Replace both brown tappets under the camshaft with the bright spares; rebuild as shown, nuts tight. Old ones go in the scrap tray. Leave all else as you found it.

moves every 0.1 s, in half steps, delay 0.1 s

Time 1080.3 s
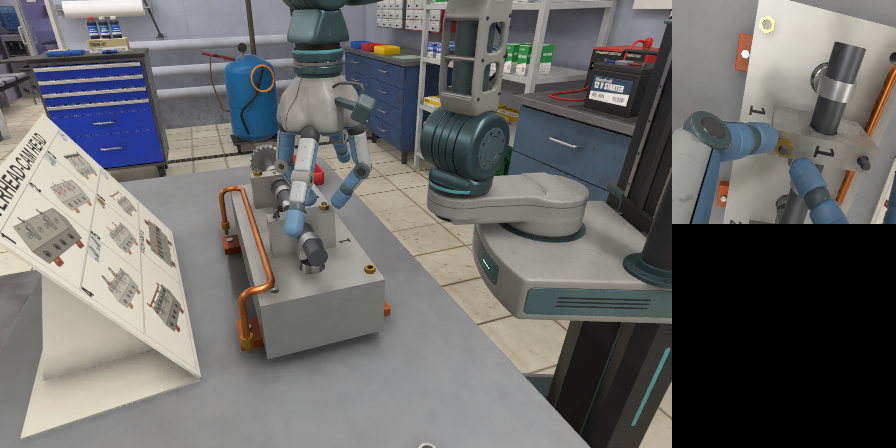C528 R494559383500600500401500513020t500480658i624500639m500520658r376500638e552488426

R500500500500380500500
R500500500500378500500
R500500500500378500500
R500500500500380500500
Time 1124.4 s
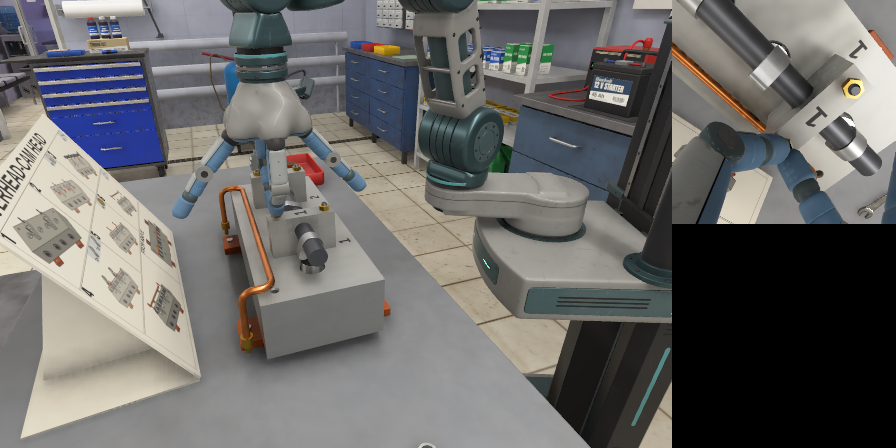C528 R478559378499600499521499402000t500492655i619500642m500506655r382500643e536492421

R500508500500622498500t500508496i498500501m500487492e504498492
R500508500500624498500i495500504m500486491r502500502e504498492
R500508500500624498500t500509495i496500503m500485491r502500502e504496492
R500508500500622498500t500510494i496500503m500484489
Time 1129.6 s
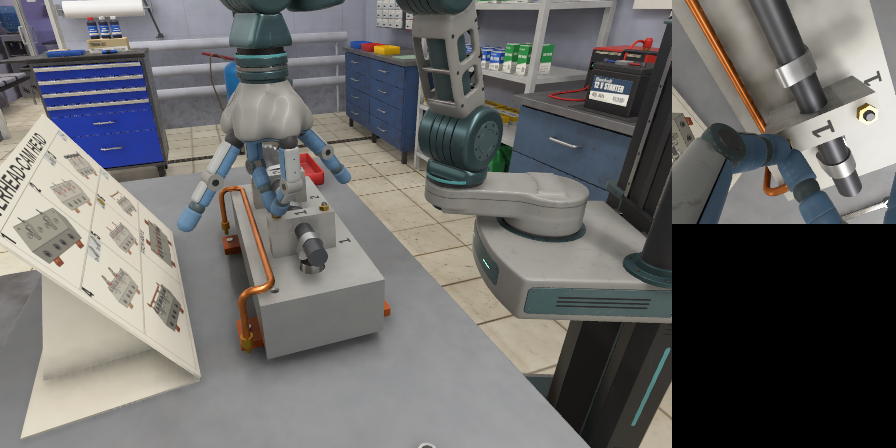C528 R478559378500600500561500421000t500493656i617500644m500507656r381500643e535493422

R500508500500622498500t500507496i498500501m500489493
R500508500500622498500
R500508498500622498500t500508496i498500502m500487492r501500500
R500508498500624498500t500509495m500486491r501500501
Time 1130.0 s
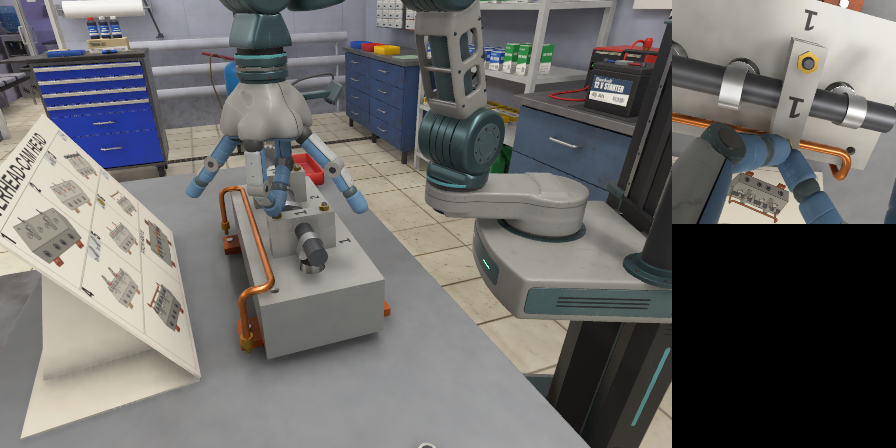C528 R478559378500600499466499406000t500493656i614500645m500507655r381500643e536492421

R500508498500624500500t500510494i498500502m500485490r502500502
R500508500500622500500m500484490r505500504
R500508500500622498500t500511493i498500501m500483489r502500502
R500508500500624498500t500512493i498500501m500482488
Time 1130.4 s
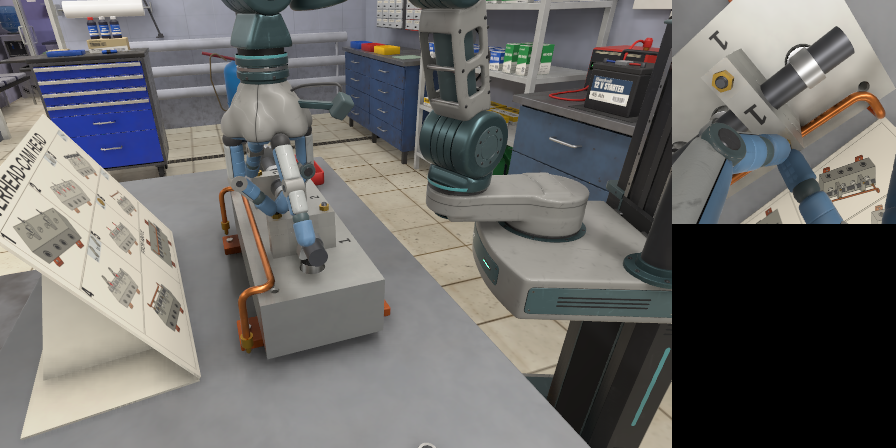C528 R478559378499600500405499467000t500493656i613500647m500507655r384500645e538491419

R500508500500624498500t500513492m500481487
R500508500500624500500i499500501m500480486
R500508500500622500500t500514491i499500501m500479485e506498494
R500508498500622500500t500515491i498500501m500478485
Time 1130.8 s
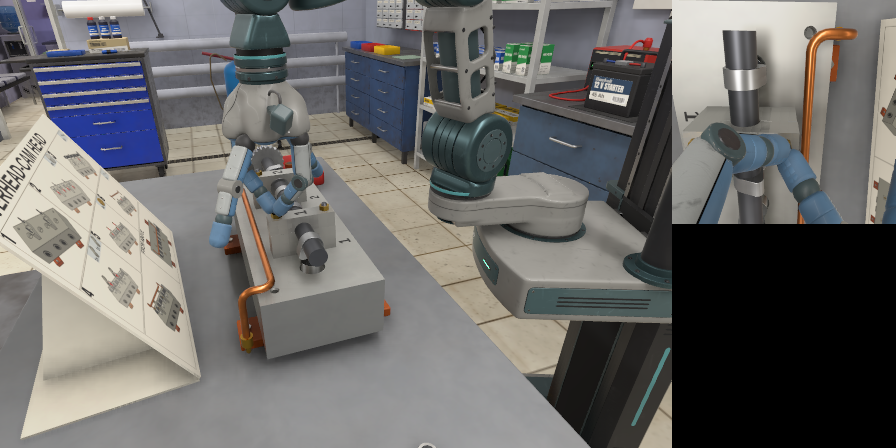C528 R478559378500600500416500554000t500493655i611500648m500507655r384500645e539491416

R500508498498624500500t500516490i498500501m500477483
R500508498500624500500i498500501m500476483
R500506498500622498500t500515490m500477484
R500504498500622498500t500506495i505500497m500488492r497500498
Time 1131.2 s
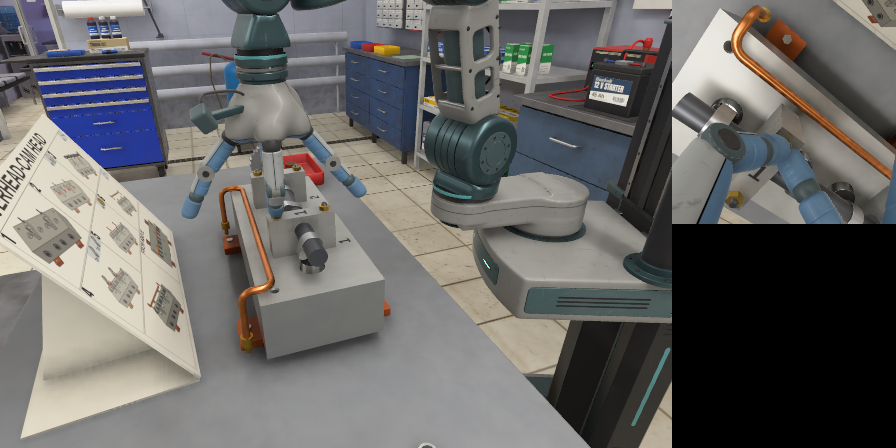C528 R478560378500600500489500599000t500493655i609500649m500507655r384500645e540490414

R500500498500588500500t500494500i512500491m500504499r494500495
R500498498500498502500t500488502i514500489m500512502
R500498498500418502500t500487503m500514503r495500495
R500498500500384500500i506500495m500512503r496500496
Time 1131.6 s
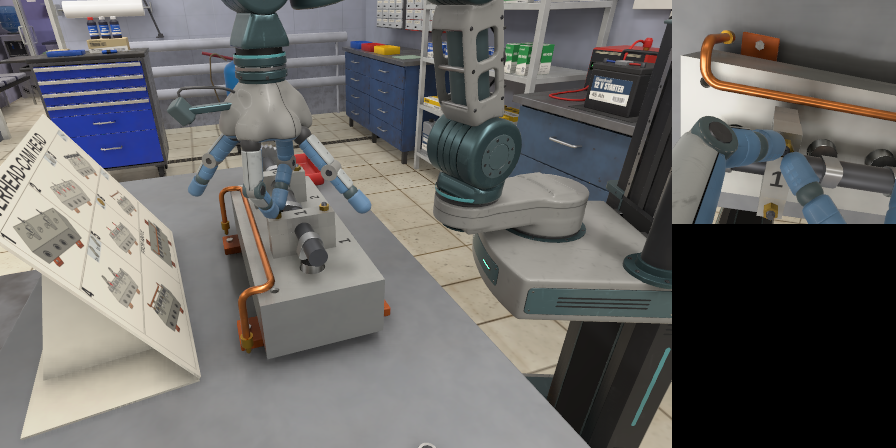C528 R478559378500600500519500598009t500485656i620500641m500513655r379500641e542490411

R500498500500380500500t500498501m500505502
R500500500500380500500m500501500
R500500502500382500500m500499500
R500500502500382500500
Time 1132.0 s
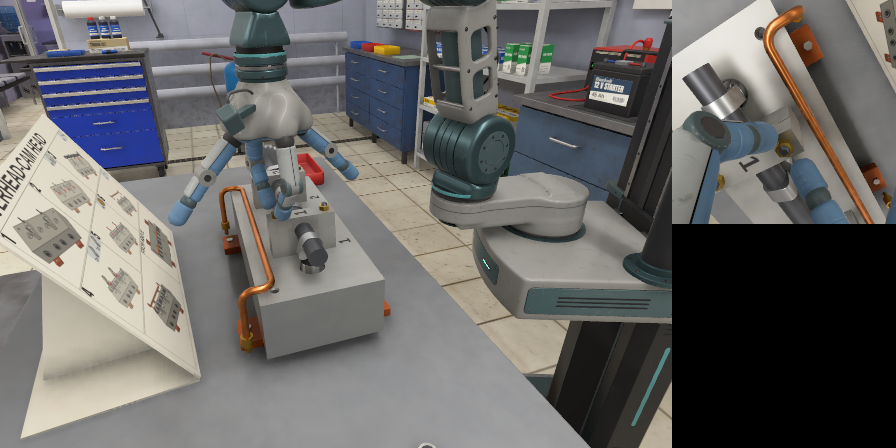C528 R478559378500600500436500577021t500480658i624500638m500521658r376500638e540490414

R500500500500380500500
R500500500500380500500
R500500500500382500500
R500500500500382500500
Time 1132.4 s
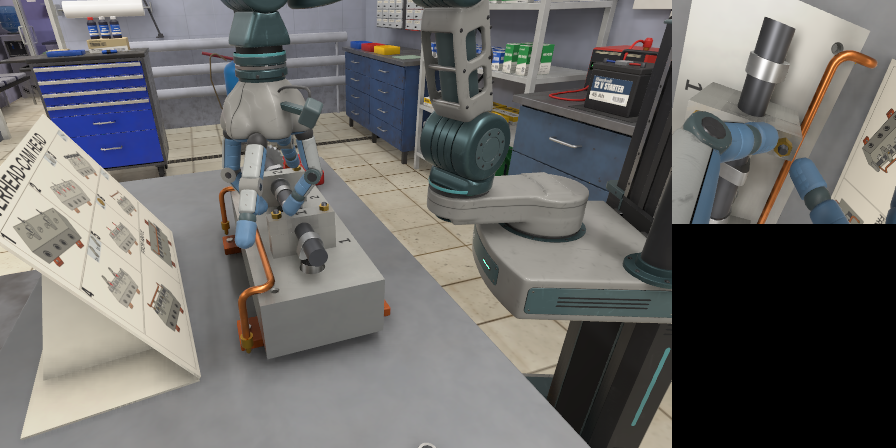C528 R478559378500600500400500500020t500480658i624500638m500520658r376500638e538491417

R500500500500382500500
R500500500500382500500
R500500500500382502500
R500500500500380502500
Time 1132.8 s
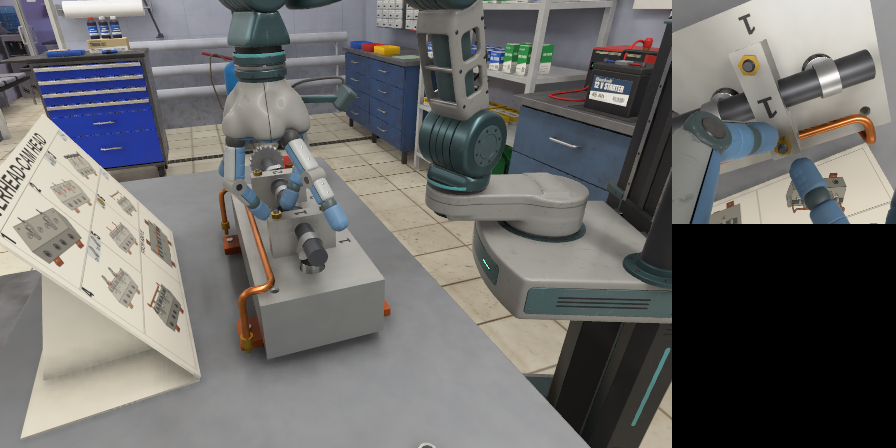C528 R478559378500600500427500431020t500480658i624500638m500520658r376500638e537492419

R502502500500380500500
R500502500502382500500
R500502500500400502500
R500506500500444500500
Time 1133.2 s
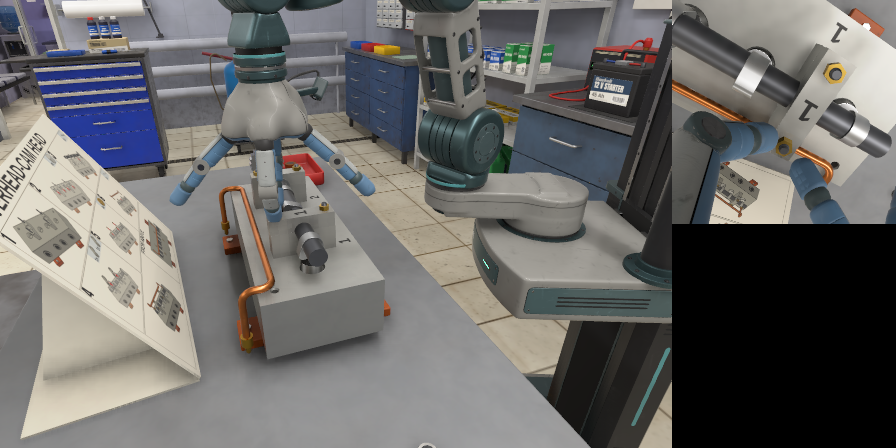C528 R478559378500600500516500401020t500480658i624500638m500520658r376500638e536492421

R500508502
R500506500
hold
hold
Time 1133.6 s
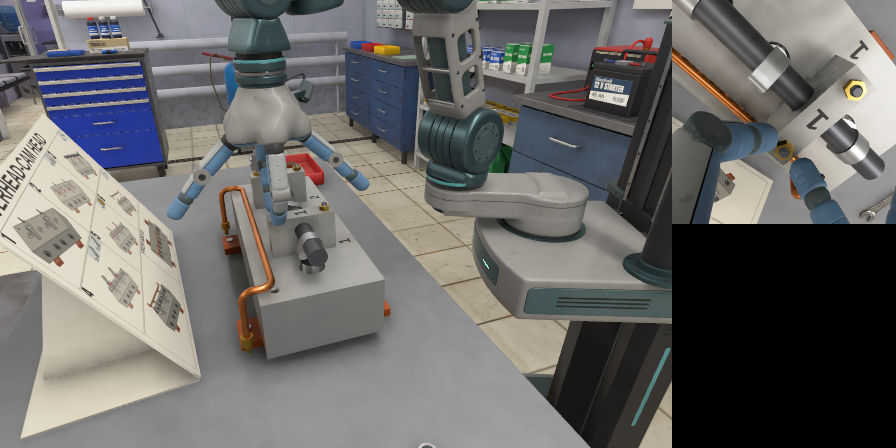C528 R478560378500600500531500405020t500480658i624500638m500520658r376500638e535493421

hold
Rt500506500m500495500
R500500500
Rt500506500m500495500
Rt500501500m500495500
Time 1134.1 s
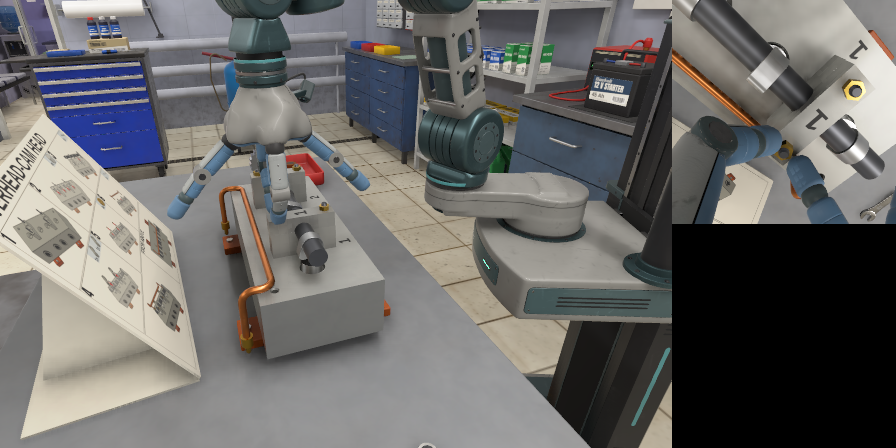C528 R478560378500600500531500405013t500484658i624500638m500517658r376500638e535493421

Rt500502499m500499500
Rt500512493i497500502m500484491r502500502
Ri494500505m500485491r504500504
Rt500511495m500487493r505500504
Rt500503499i497500503m500496498r506500505
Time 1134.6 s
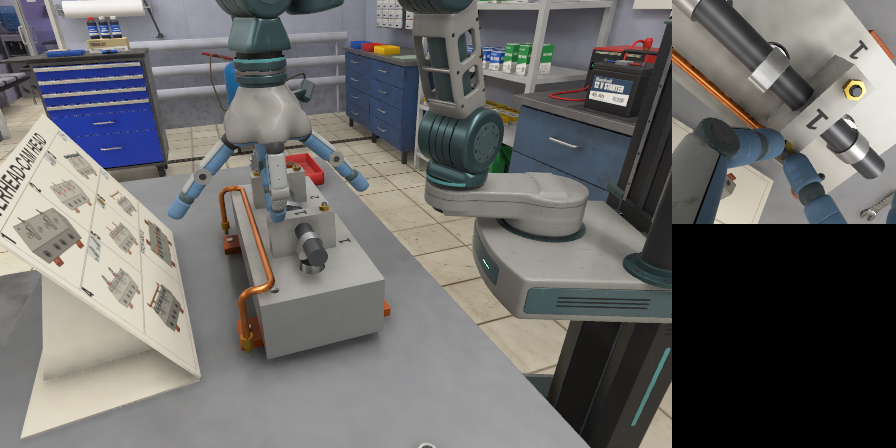C528 R478560378500600500531500405002t500490656i622500640m500510655r377500639e535492421

Rt500502500i497500502m500497499r504500503
Ri497500502m500496498r503500502
R500500500t500503499i497500502m500495497r502500502
Rt500504498i498500502m500493496
